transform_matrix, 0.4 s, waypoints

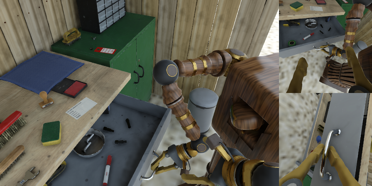R 446 -62 797, 79 -13 -60, 48 -48 73, 9. L 413 105 1092, 15 -74 -65, -79 -49 38, 100. Camera 672 351 1601, -26 -71 -65, -94 35 0
right matrix: 0.388 0.477 0.789 0.446 0.865 -0.485 -0.132 -0.062 0.319 0.733 -0.600 0.797; gripper: 0.009
left matrix: 0.600 -0.786 0.147 0.413 -0.459 -0.490 -0.741 0.105 0.655 0.378 -0.655 1.092; gripper: 0.100

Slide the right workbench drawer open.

right matrix: 0.371 0.503 0.781 0.421 0.857 -0.509 -0.078 -0.034 0.358 0.698 -0.620 0.799; gripper: 0.001
left matrix: 0.600 -0.786 0.149 0.412 -0.459 -0.490 -0.741 0.106 0.656 0.376 -0.655 1.092
